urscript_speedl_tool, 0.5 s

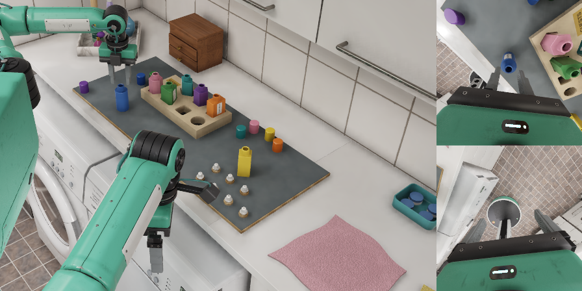R -81 796 697, 0 100 0, -3 0 -100, 110. L -280 976 1524, 0 100 0, 100 0 -8, 38. Base. Camera 1101, 2 63 78, 100 -3 0

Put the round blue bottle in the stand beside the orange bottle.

speedl(in_tool([0.000, 0.000, 0.000, 0.00, 0.00, 0.00]), a=5) # right
rq_move(0) # right
speedl(in_tool([0.000, -0.002, 0.038, -0.01, 0.02, 0.00]), a=5) # left
rq_move(166) # left
set_base([0.000, 0.000, 0.000])
